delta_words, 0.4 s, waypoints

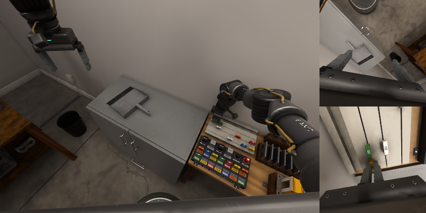R 356 768 488, 0 100 0, -51 0 -86, 8. L -314 299 411, 0 100 0, -100 0 -5, 110. Base. Camera 806, 0 79 62, 100 0 0

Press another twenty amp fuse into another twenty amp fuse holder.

R left 2 up 24 near 5 tipaway 0 close 8 L right 0 B500500500
